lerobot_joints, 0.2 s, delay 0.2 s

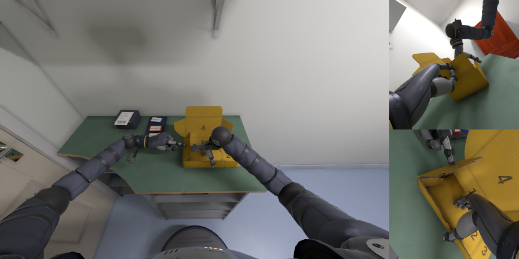R joints 32 22 -45 108 31 -96 29, 459 -84 882, -29 -12 -95, 88 35 -31, 84, tips 14 -3 125, 20 96 126, 3 97 125, -13 96 122, -27 97 106. L joints 36 38 -52 77 137 -57 -96, 511 77 911, 5 -69 -72, -4 72 -70, 0, tips 33 -78 95, 29 -108 122, 6 -40 64, -10 -38 59, -22 -37 54. Torso joints 751. Base. Head -2 47. Camera 126 -1 1463, 68 -3 -73, -4 -100 0
{"right_j1.pos": 31.6, "right_j2.pos": 22.5, "right_j3.pos": -44.8, "right_j4.pos": 108.3, "right_j5.pos": 30.8, "right_j6.pos": -96.2, "right_j7.pos": 28.7, "right_grip.pos": 87, "right_thumb_x.pos": 14.4, "right_thumb_y.pos": -2.7, "right_thumb_z.pos": 124.6, "right_index_x.pos": 20.4, "right_index_y.pos": 95.6, "right_index_z.pos": 125.5, "right_middle_x.pos": 3.4, "right_middle_y.pos": 96.5, "right_middle_z.pos": 125.3, "right_ring_x.pos": -12.5, "right_ring_y.pos": 96.5, "right_ring_z.pos": 121.5, "right_little_x.pos": -27.4, "right_little_y.pos": 96.9, "right_little_z.pos": 106.1, "left_j1.pos": 36.5, "left_j2.pos": 38.1, "left_j3.pos": -52.1, "left_j4.pos": 77.0, "left_j5.pos": 137.2, "left_j6.pos": -57.4, "left_j7.pos": -96.0, "left_grip.pos": 0, "left_thumb_x.pos": 32.6, "left_thumb_y.pos": -77.9, "left_thumb_z.pos": 94.7, "left_index_x.pos": 29.1, "left_index_y.pos": -108.4, "left_index_z.pos": 121.9, "left_middle_x.pos": 5.5, "left_middle_y.pos": -40.0, "left_middle_z.pos": 64.0, "left_ring_x.pos": -9.8, "left_ring_y.pos": -37.8, "left_ring_z.pos": 58.8, "left_little_x.pos": -22.0, "left_little_y.pos": -37.2, "left_little_z.pos": 54.0, "t1.pos": 751.1, "forward.pos": 0.0, "left.pos": 0.0, "turn_left.pos": 0.0, "pan.pos": -2.3, "tilt.pos": 47.1}

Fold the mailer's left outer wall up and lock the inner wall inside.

{"right_j1.pos": 31.6, "right_j2.pos": 22.0, "right_j3.pos": -45.2, "right_j4.pos": 105.7, "right_j5.pos": 31.9, "right_j6.pos": -96.7, "right_j7.pos": 27.9, "right_grip.pos": 90, "right_thumb_x.pos": 14.7, "right_thumb_y.pos": 0.3, "right_thumb_z.pos": 124.5, "right_index_x.pos": 20.7, "right_index_y.pos": 95.4, "right_index_z.pos": 125.1, "right_middle_x.pos": 3.5, "right_middle_y.pos": 107.6, "right_middle_z.pos": 125.9, "right_ring_x.pos": -12.6, "right_ring_y.pos": 96.8, "right_ring_z.pos": 121.5, "right_little_x.pos": -27.3, "right_little_y.pos": 97.1, "right_little_z.pos": 106.6, "left_j1.pos": 36.8, "left_j2.pos": 37.7, "left_j3.pos": -52.5, "left_j4.pos": 76.6, "left_j5.pos": 136.9, "left_j6.pos": -57.0, "left_j7.pos": -95.5, "left_grip.pos": 0, "left_thumb_x.pos": 32.7, "left_thumb_y.pos": -77.8, "left_thumb_z.pos": 94.8, "left_index_x.pos": 29.5, "left_index_y.pos": -118.3, "left_index_z.pos": 117.8, "left_middle_x.pos": 5.5, "left_middle_y.pos": -40.0, "left_middle_z.pos": 64.0, "left_ring_x.pos": -9.8, "left_ring_y.pos": -37.6, "left_ring_z.pos": 58.5, "left_little_x.pos": -21.4, "left_little_y.pos": -37.5, "left_little_z.pos": 54.5, "t1.pos": 750.2, "forward.pos": 0.0, "left.pos": 0.0, "turn_left.pos": 0.0, "pan.pos": -2.4, "tilt.pos": 47.1}
